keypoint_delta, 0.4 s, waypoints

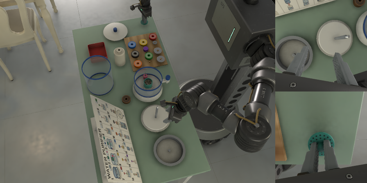R 47 1313 1303, 0 100 -1, -46 0 89, 12. L 142 1131 501, -34 93 8, 25 1 97, 50. Camera 2077, 0 87 49, 100 0 0

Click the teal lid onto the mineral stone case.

R503434367497501513506501490 L500500500
